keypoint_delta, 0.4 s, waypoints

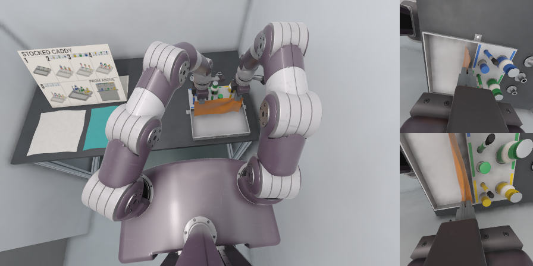R 185 712 507, 0 100 -1, -10 1 99, 2. L 8 712 487, 0 100 -1, -9 1 100, 2. Base. Head -6 66. Camera 854, 0 91 41, 100 0 0

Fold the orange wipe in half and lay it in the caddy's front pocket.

R498503499501500496500500505 L499503499499501505500501496 B500500500
